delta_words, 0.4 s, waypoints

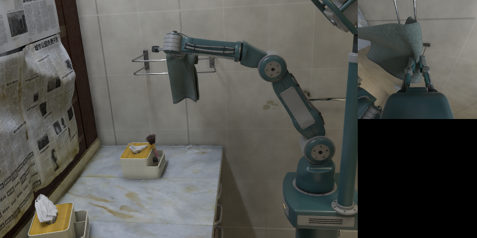R -9 322 1587, 15 38 92, 6 -93 37, 7. Base. Camera 873, -3 36 93, 100 7 0

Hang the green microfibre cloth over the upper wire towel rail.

R right 18 up 6 away 114 tipnear 9 tipleft 1 close 2 B500500500
